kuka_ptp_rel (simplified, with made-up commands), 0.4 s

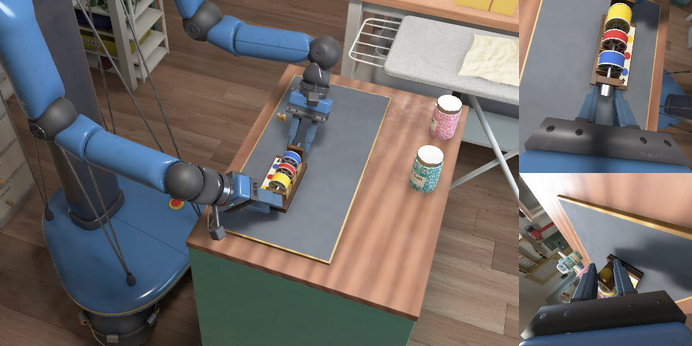R joints -4 0 92 43 -57 -123, 549 -58 55, 52 61 -60, -68 -13 -72, 31. L joints 4 12 87 31 -98 102, 514 134 54, 3 -50 -86, -98 -18 7, 28. Torso joints 629. Base. Camera 974 -796 1069, -36 58 -73, 85 52 0

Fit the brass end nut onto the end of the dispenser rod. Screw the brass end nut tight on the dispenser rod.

R: PTP_REL {A1 0.56, A2 -3.45, A3 -3.15, A4 17.21, A5 11.96, A6 -22.81}
R: GRIP(11.7)
L: PTP_REL {A1 0.73, A2 10.89, A3 -18.96, A4 3.37, A5 -9.87, A6 6.02}
L: GRIP(10.1)
